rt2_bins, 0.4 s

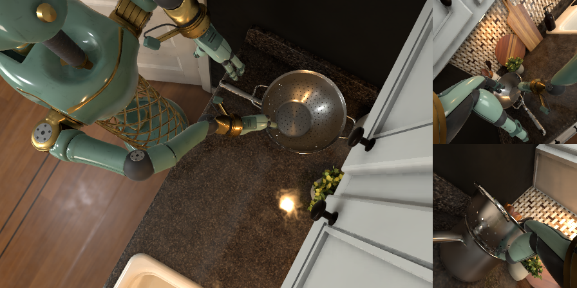R 521 133 1034, 45 28 -85, 74 42 53, 0, tips 13 30 104, 17 41 105, 4 45 104. L 347 135 1281, 0 0 -100, -100 0 0, 81, tips 13 10 103, 18 -89 104, 3 -89 105. Camera 472 -83 1922, -6 10 -99, 87 49 -1

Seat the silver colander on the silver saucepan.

0 129 128 127 126 130 128 255 125 119 133 128 130 129 128 130 130 128 128 128 128 128 128 0 128 128 128 128 128 128 128 128 128
